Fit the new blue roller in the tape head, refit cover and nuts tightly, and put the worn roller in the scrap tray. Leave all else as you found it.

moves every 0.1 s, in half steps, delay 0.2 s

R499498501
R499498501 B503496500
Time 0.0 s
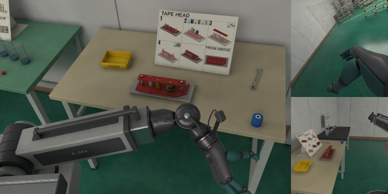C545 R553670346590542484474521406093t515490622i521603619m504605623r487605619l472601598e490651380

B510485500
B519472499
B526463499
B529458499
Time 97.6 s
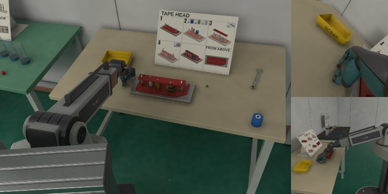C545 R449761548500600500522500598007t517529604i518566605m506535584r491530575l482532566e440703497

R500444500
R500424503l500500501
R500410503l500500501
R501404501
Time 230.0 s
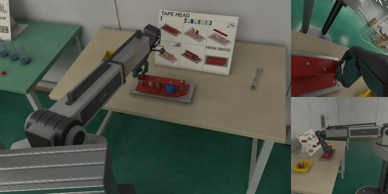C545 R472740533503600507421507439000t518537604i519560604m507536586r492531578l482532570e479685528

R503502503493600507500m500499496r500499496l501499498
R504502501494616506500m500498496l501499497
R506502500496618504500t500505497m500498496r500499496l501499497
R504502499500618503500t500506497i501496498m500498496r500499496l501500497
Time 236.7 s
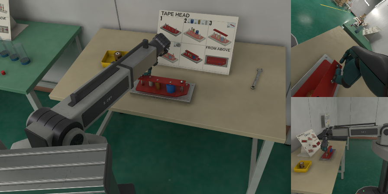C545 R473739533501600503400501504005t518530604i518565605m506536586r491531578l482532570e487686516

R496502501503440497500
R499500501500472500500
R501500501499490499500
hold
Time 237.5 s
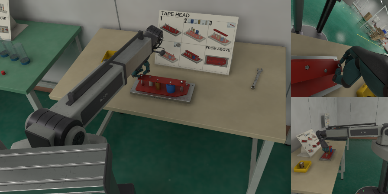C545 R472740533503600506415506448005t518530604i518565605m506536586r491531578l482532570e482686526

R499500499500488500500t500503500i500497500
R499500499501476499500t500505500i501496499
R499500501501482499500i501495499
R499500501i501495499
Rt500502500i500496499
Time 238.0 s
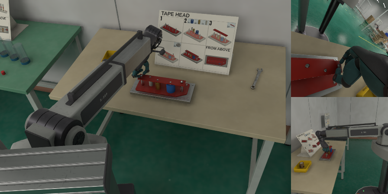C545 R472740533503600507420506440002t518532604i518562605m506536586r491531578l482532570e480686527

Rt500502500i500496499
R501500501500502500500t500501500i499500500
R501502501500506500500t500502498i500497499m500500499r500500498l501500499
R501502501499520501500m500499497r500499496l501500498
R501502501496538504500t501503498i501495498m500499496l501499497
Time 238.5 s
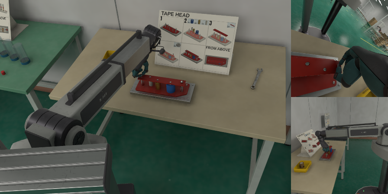C545 R472740533503600507421506439000t518536604i519558603m506536586r491531578l482532570e480686527

R503502503494570506500t501504498m500498496r500499496l501499497
R506502503493600507500i501494497m500499496r500499496l501500497
R504502501494614506500t500505497m500499496r500499496l501500497
R506504500496618504500t500506497i501493496m500499496r500499496l501500497
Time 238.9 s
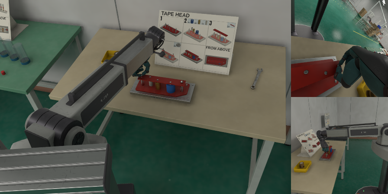C545 R472740533502600504407503464000t518536604i519558603m506535583r491531575l482531567e484686523

R504504499499618501500t500507496i501492495m500499496r500499496l501500497
R504504499500618500500i502491495m500499496r500499496l501500497
R503504497500618500500
R503504497500618500500t501508495i502490494m500499497r500500496l501500498
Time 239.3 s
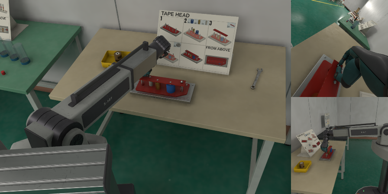C545 R473740533500600499411500547000t518537604i519558604m506534578r492529571l483531563e486687503

R500504497499618499500t501509495m500500497l501500498
R500506497500616497500t501510494i502489494m501500496r500500496l501500498
R500506497500610497500
R499506499500602497500
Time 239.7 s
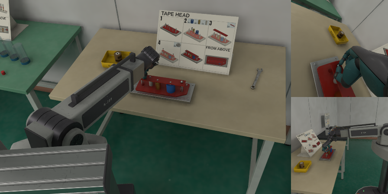C545 R474740532499600499478501598000t518536604i519557603m506533574r492529567l483531560e471686486

R499506499500598497500t500510494m500500498r500500497l501500499
R499506499500598497500
R499506499497600497500
R497506500497608497500
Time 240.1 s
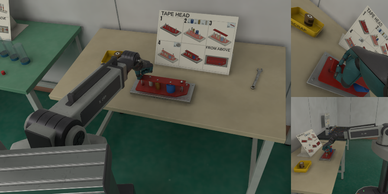C545 R474740531499600500552501585000t518536604i519557603m507533571r492529565l483531558e453686484

R499506501497614497500
R499506501497616497500
R497506503497618497500
R497506503497618497500
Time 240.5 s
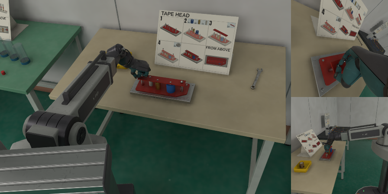C545 R473740531499600501597501524000t518536604i519557604m507533570r492529564l483531557e441686497

R499506504497618500500
R499506504501618501500
R499506504506618500500
R499506504508616500500
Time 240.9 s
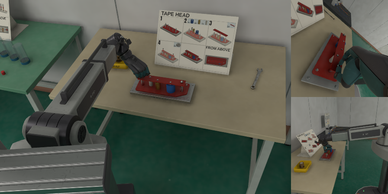C545 R472740531500600501581501442000t518536604i519557604m507533570r492529564l483531557e442687520

R500504506508602503500
R501504504506560503500
R501504501501522501500
hold
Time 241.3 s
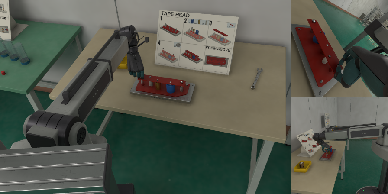C545 R472740532503600507513507401000t518536605i519557604m507533570r492529564l483531557e456686532

hold
R501500501500500500500
hold
hold
Rt500511492
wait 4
R501502501500498500500t501510494i502491494
R501504501499496501500t500504497i501496498r500500499
R501504501499494501500t500499500i500501500r500500499l500500499
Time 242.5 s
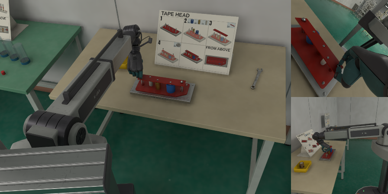C545 R472740532504600508503507400000t518536605i519557604m507533570r492529564l483531557e458685532

R501504501499490501500r499500500l499500500
R501500501497478500500r499500500l500500501
R500496500496462499500t500498500i500502501r500500501l501500501
R501494499493432499500t500497500i499503501r501500500l501500500
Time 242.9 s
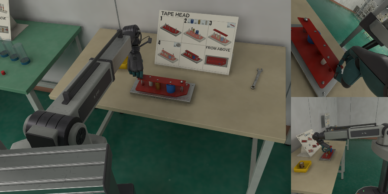C545 R472740532503600507507507400000t518536605i519557603m507533570r492528564l483531556e457686532

R503494497492404500500t500494501i499507501m500500504r500500503l500500502
R503496497492390500500m499501510l500499505
R503498497494388500500t500498499r499502509l500501509
R504500499497388500500m500500508l500501505
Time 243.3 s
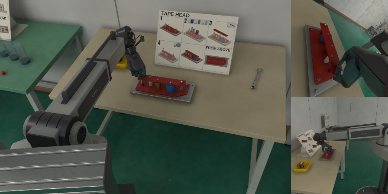C545 R472739532500600503552502415000t518532605i519561604m507533571r493528565l483531557e448686528

R504500499500388500500m500501506r499501504l500500505
R506498500503386500500r500501503l500501506
R504498501503386500500m500501503r500501503
R504500501503388500500m500501502r500501503l500502504
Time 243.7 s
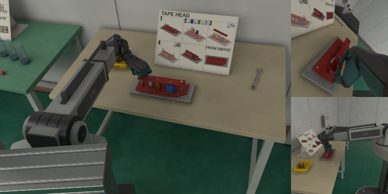C545 R473739531499600499598501480004t518530604i518565605m507533582r492530573l482531564e440685510

R503500503504388501500m500501502r500501502l500501502
R503500503504394501500l500501502
R503498503504400501500m500501502
R503498503504402501500m500501501
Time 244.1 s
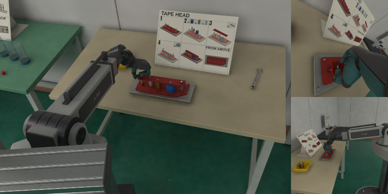C545 R473739531499600498581502559005t518530604i518565605m507535585r492531577l482532570e446684490

R504498504504402504500
R503500506503400503500
R501500507503392503500
R500498506501388504500
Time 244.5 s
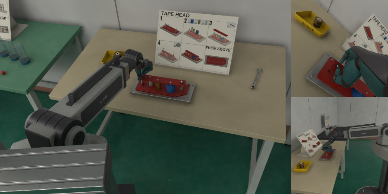C545 R474739532501600498521501598005t518530604i518565605m507536586r492532578l482532571e460684483

R499498507501388504500
R499498507501386504500
R500498506501386504500
R499500504500388503500
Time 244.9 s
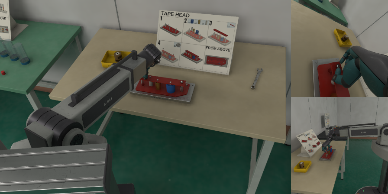C545 R474739532502600500444501583005t518530604i518565605m507536586r492532578l482532571e478685491

R496504504499388501500
R494506503501388499500
R496508501504388496500
R497506500504404496500
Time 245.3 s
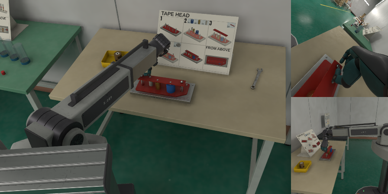C545 R473739533502600501401501515005t518530604i518565605m507536586r492532578l482532571e487686511

R496502501500440497500
R499500501499472499500
hold
R499500501500498500500
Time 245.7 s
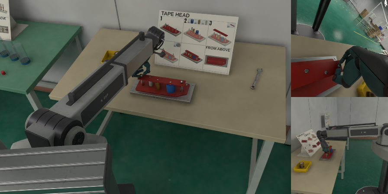C545 R472740533502600506413505451005t518530604i518565605m507536586r492532578l482532571e482686525

hold
hold
hold
R500500500500488500500t500503500i500497500
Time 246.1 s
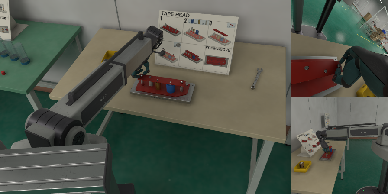C545 R472740533502600506415505448005t518530604i518565605m507536586r492532578l482532571e481686526

R500500500500478497500t500505500i501495499
R499500501500484497500
Ri501495499
Rt500502500i500496499
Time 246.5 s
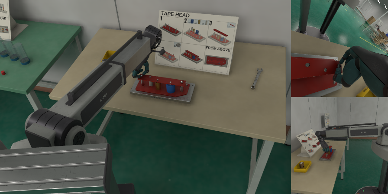C545 R472740533503600507420506440000t518533604i519562604m507536586r492532578l482532571e480686527

Ri500496499
R501502501500502500500t500500499i499500500
R501502501500506500500t500502498i500497499m500500499r500499498l501500499
R501502501499520501500m500499497r500499496l501499497
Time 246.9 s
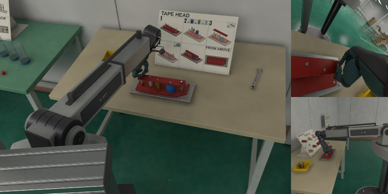C545 R472740533503600506421506440000t518535604i519558603m507536586r492532578l482532571e480686527

R501502501497538503500t500503498i501495498m500499496l501499496
R503502503494570506500t500504498m500498496r500499496
R506502503493600507500i501494497m500499496r500499496l501500497
R504502501494616506500t500505497m500499496r500499496l501500497
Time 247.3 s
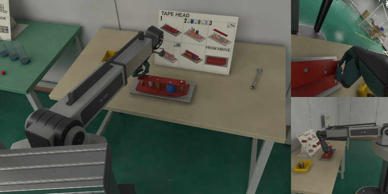C545 R472740533503600503406504465000t518536604i519557603m507535583r492531575l482531567e484686523

R504504501497618503500t501506497i502493496m500499496r500499496l501500497
R504504499499616501500t501506496i502492495m500499496r500499496l501500497
R504504499500616500500
R503504497500618500500t501508495i501491495m500499496r500500496l501500498
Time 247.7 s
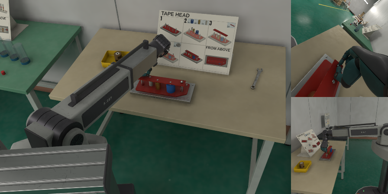C545 R473740533501600499407501538000t518536604i520557604m507534579r492530571l483531563e487687509

R501504496501618499500
R499504496501618499500t500509494i500490494m500500496r499500496l501500498
R499506496500616497500
R497506497500610497500t501510494i501489494m500500497r499500496l501500498
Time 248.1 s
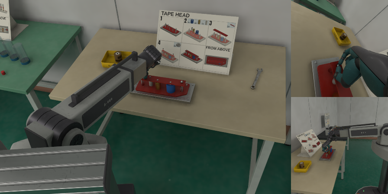C545 R474740532500600499468501595000t519536604i521557603m507533574r492529568l483531561e476686489

R499506499500602497500
R499506499500598497500
R499506499500598497500
R499506501499600499500t500510494m500500499r500500498l501500499
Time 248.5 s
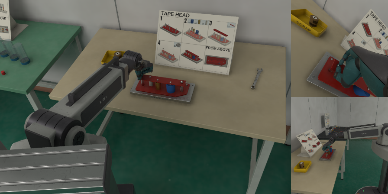C545 R474740531499600499545501589000t519536604i519557603m507533571r492529565l483531558e457686483

R499506501499608499500
R499506501497614497500
R499506501497616497500
R497506503497618497500
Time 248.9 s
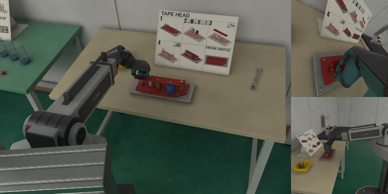C545 R473740531499600500594501534000t518536604i519557603m507533571r492529564l483531557e443686492

R497506503497618497500
R496506504499618499500
R497506506503618500500
R499506504506618500500
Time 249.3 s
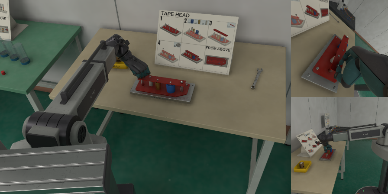C545 R472740531500600501587500451000t518536605i519557604m507533570r492529564l483531557e440687514

R499506504507616501500
R499504504508602503500
R500504503506560503500
Rt501511492i502490494
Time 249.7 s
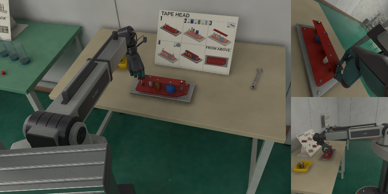C545 R472740532503600506520505402000t518536605i519557604m507533570r492529564l483531557e452686531

hold
hold
R501500501500500500500
hold
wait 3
